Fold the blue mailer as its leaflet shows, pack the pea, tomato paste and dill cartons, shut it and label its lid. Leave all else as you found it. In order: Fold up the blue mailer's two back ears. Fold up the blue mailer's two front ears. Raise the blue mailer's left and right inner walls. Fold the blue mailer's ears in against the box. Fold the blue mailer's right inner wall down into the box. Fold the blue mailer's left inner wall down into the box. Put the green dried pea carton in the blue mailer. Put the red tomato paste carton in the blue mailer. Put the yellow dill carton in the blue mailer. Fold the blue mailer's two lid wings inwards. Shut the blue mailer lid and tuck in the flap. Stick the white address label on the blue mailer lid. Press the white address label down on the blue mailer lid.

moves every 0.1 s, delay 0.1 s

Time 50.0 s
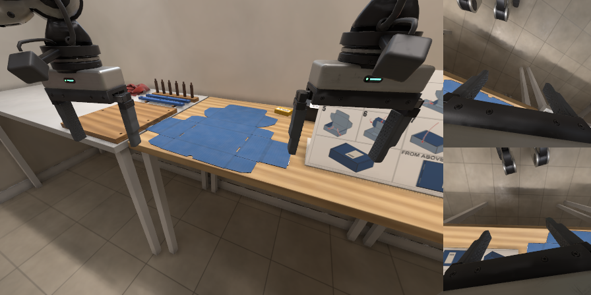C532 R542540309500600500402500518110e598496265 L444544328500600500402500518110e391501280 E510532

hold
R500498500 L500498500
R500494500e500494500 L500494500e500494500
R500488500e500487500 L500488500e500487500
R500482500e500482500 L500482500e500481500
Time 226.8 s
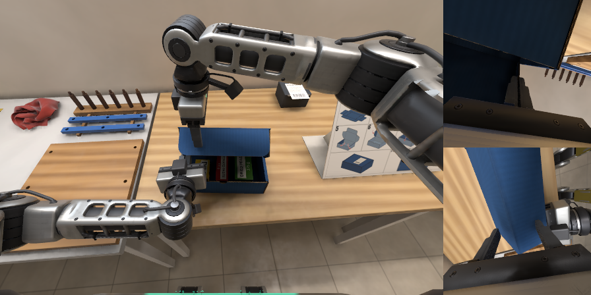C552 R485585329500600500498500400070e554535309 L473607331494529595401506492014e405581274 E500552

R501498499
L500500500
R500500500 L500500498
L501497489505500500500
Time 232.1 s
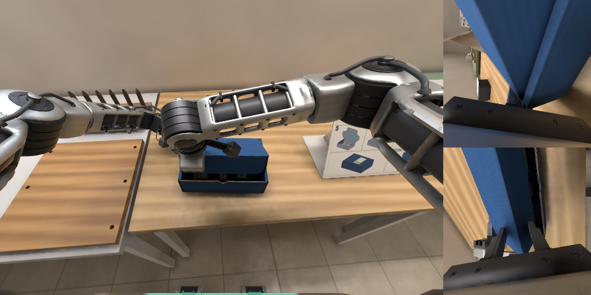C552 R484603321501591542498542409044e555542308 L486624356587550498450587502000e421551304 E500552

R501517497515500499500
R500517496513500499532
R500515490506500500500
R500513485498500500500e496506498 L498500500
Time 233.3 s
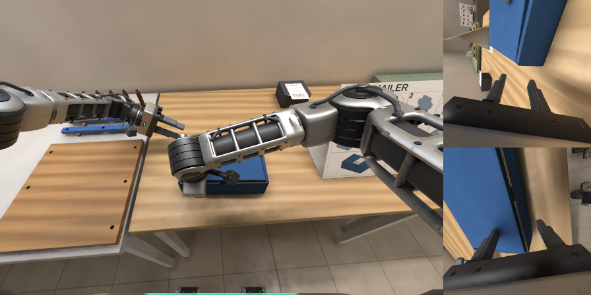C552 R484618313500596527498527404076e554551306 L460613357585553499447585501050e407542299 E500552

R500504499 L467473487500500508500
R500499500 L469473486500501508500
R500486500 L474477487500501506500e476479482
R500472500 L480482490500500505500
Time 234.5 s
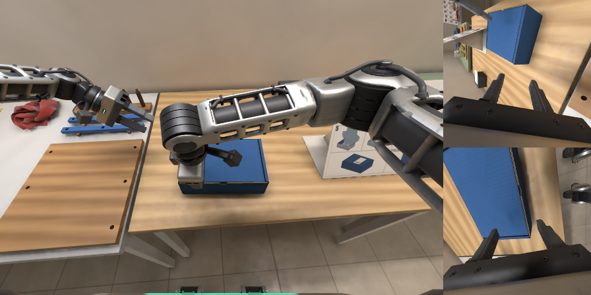C552 R484603312500597525498525403076e555543308 L443599350577564499436577502050e392527290 E500552

B499500508
B498500523
L499500499 B496500539
L498500499 B495500553
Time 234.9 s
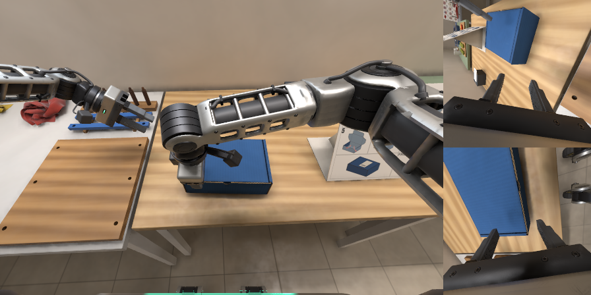C552 R484604312500597524498524403076e555543308 L443599350577564499436577501050e392527290 E500552

R499500499 L498500499 B495500562
B495499567
B494499568
R500500500 B495500565
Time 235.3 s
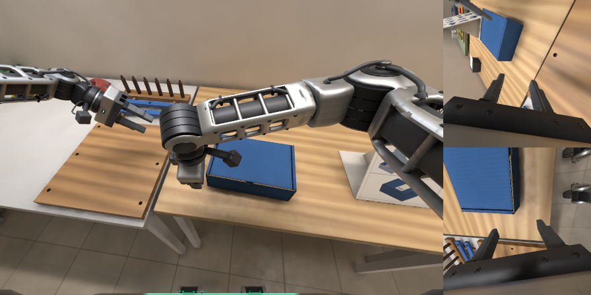C552 R484604312501597524498524403076e555543308 L443599350577564499436577501050e392527289 E500552

B495500558
B496500546
B497500532
R501500500 B499500515
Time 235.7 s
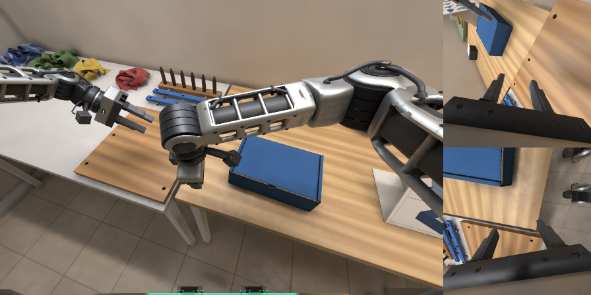C552 R484604312501597525498525403076e555543308 L443599350577564499436577502050e392527290 E500552

L502500501
hold
R501500500
hold
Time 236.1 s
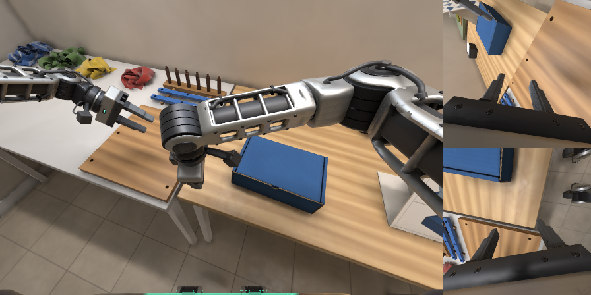C552 R484604312500597525498525403076e555543308 L443599350577564499436577502050e392527290 E500552

hold
hold
R512499506502502498460
R525498512503504496460
R536497517504505495466
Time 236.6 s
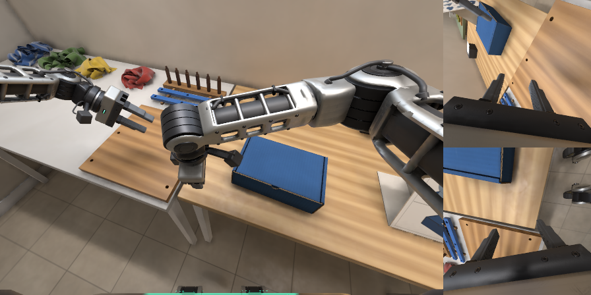C552 R488603314503596526497526404049e559542308 L443599350577564499436577502050e392527290 E500552

R543497520506506494500
R546497521506507493500
R546496522506508493500
R546496522506507493500
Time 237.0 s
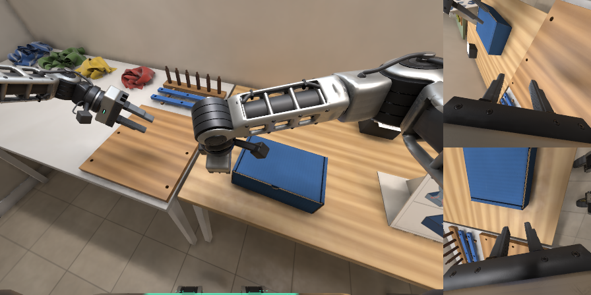C552 R506602323514593533490535407030e571539307 L443599350577564499436577502050e392527290 E500552

R546497522506507493500e526489494
R546497522506507493500
R546496521506507493500
R546496521507507493500
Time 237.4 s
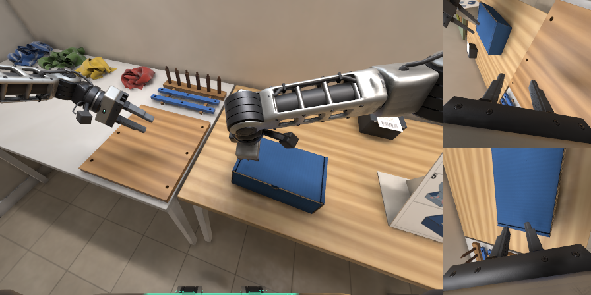C552 R527600332528588539485544412030e583535303 L443599350577564499436577502050e392527290 E500552

R546496522507507493500
R546497522506507493500
R546497522506507494500e519492490
R546497521506507494500
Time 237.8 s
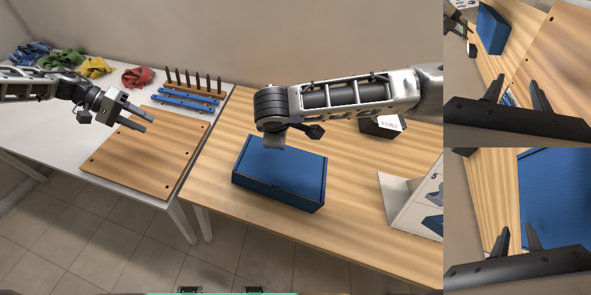C552 R547599341541580543481554418030e592532299 L443599350577564499436577501050e392527290 E500552

R546496520506508493500
R547498519506508493500
R548500517506507493500
R549501515506506494500
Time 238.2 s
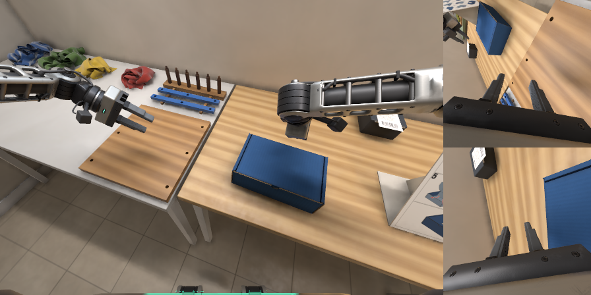C552 R568598350553572545477563426030e599532294 L443599350577564499436577501050e392527290 E500552

R549502513505505495500e516500487
R549503511504504495500e514498488
R549504509504504495500
R550505507504504496500
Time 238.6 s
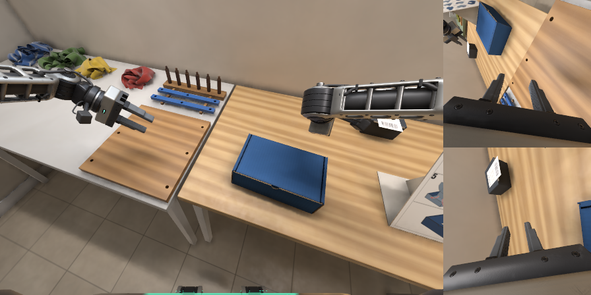C552 R589599355562564545478570432030e606532288 L443599350577564499436577502050e392527290 E500552

R550507505504504496500
R550507504504504496500
R550507504504504496500e508503491
R550506505504504496500
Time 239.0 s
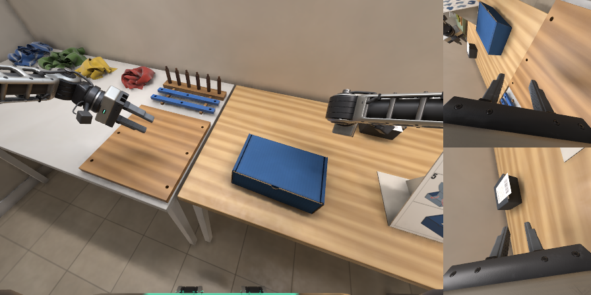C552 R612602358569557545478575438030e611534283 L443599350577564499436577502050e392527290 E500552

R549506505504504496500
R550507505503504496500
R549507505503504496500
R541506504503504497500
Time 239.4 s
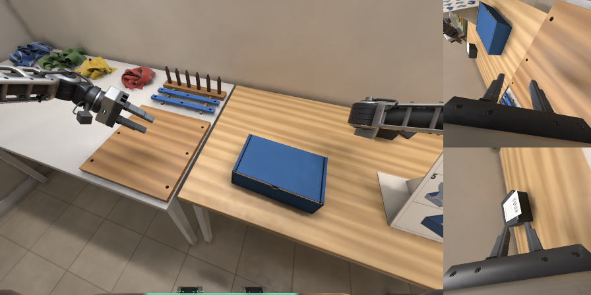C552 R634605360575550543479580443030e613537280 L443599350577564499436577502050e392527290 E500552

R531504503503503498500
R516502502
R505500500
hold
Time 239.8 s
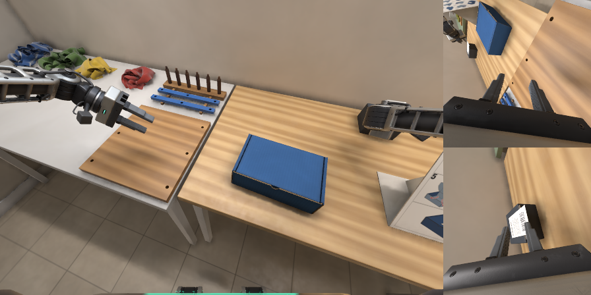C552 R645607361578547542479582446030e613539280 L443599350577564499436577502050e392527290 E500552

hold
R505509499e497501504
R511518499
R514522502
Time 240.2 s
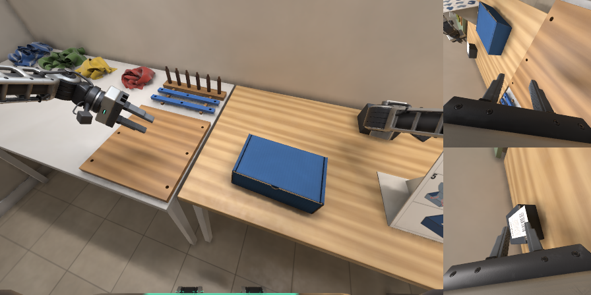C552 R647609360578547542479582446030e612540281 L443599350577564499436577502050e392527290 E500552

R514522506500499500500
R512515512
R508506516500500500470
R504498513
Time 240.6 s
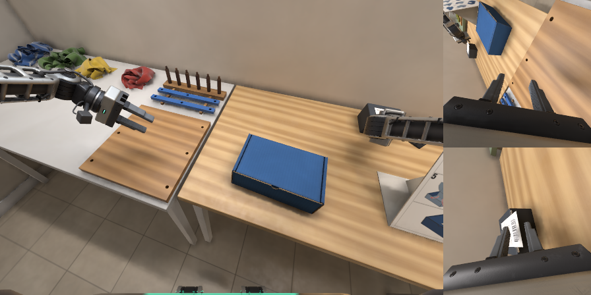C552 R652617364577547542480582446030e606546285 L443599350577564499436577501050e392527290 E500552

R502494508
hold
R501504502
hold
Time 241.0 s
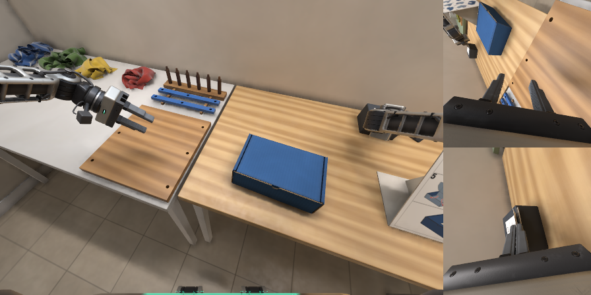C552 R654614367578546542480582447000e606546286 L443599351577564499436577502050e392527290 E500552

R501503503
R503496507
R505488513
R507475519498500501500
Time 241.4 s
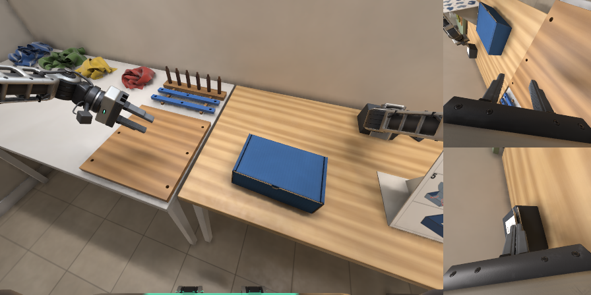C552 R654613368578547542479582446000e605545287 L443599350577564499436577502050e392527290 E500552

R506470517495500502500
R506465515495500502500
R505466513496500502500
R503469508497500501500
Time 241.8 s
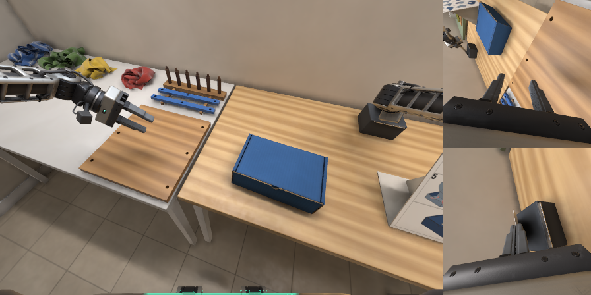C552 R657599375576552539477578441000e603540290 L443599350577564499436577502050e392527290 E500552

R501472503
R501483501e503488497
hold
R500500500
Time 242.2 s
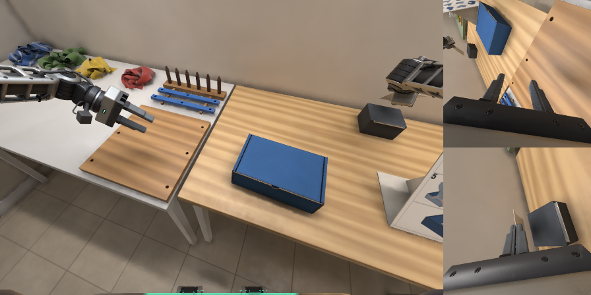C552 R657590377576553538477576440000e604535290 L443599350577564499436577502050e392527290 E500552

hold
hold
hold
hold
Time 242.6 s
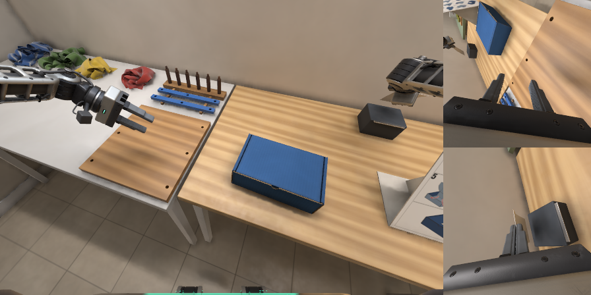C552 R657590377576553538477577440000e605535289 L443599350577564499436577502050e392527290 E500552

hold
R501501500
hold
hold
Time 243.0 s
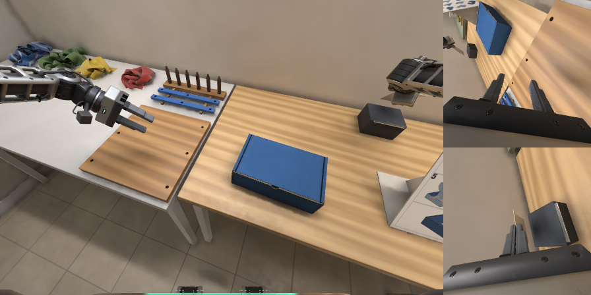C552 R657590377576553538477577440000e604535289 L443599350577564499436577502050e392527290 E500552

hold
R488499495
R475498490
R466496485
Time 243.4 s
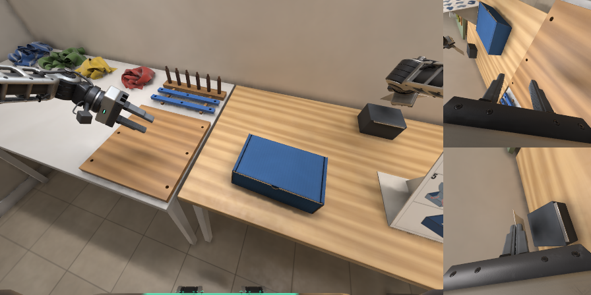C552 R654590375576553538477576440000e607533287 L443599350577564499436577501050e392527290 E500552

R459496482
R456496481e509489492
R455496480500500500500e504491495
R455496480e502492497
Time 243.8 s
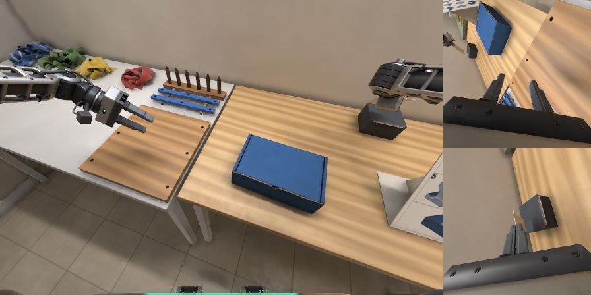C552 R636588368576553538477577440000e611529283 L443599350577564499436577502050e392527290 E500552

R456497480
R456498480
R456499480
R456500479
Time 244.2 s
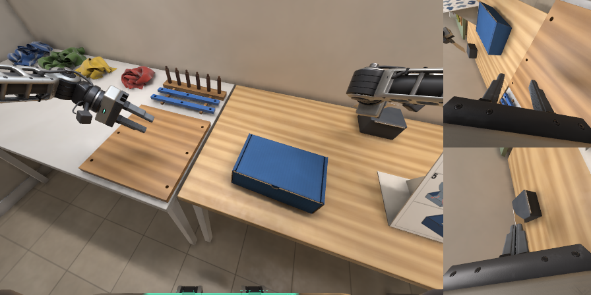C552 R616586359576552539477577440000e611527283 L443599350577564499436577501050e392527290 E500552

R455501478
R455502478e489499512
R457503477500501501500e486500514
R457504477e482504516
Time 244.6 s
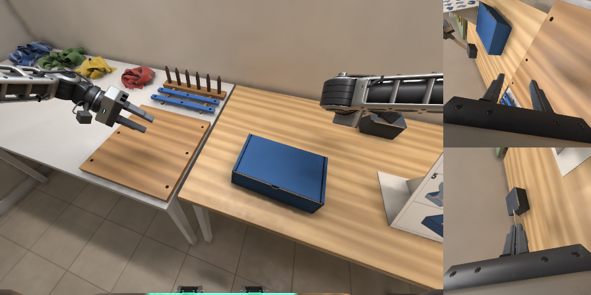C552 R597587349576553539477577440000e606528288 L443600350577564499436577502050e392527290 E500552

R457504476e481507517
R458503477500501500500e478506518
R458504477e473499521
R457505476500501501500e465490523 Le501499500
